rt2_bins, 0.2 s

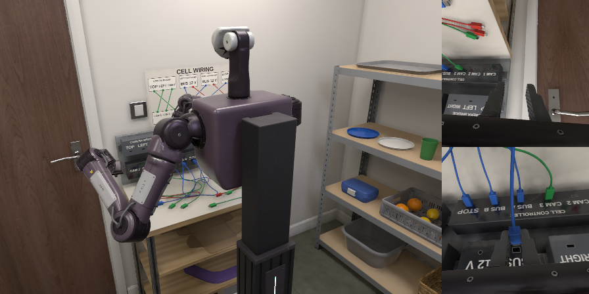R 664 0 214, 53 -1 -85, 2 100 0, 15. L 487 368 209, 74 -18 -64, 23 97 0, 31. Base. Camera -786 538 792, 82 -45 -36, -49 -87 -2

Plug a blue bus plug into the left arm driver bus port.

0 137 128 129 130 130 126 255 128 128 128 128 128 128 184 128 128 128
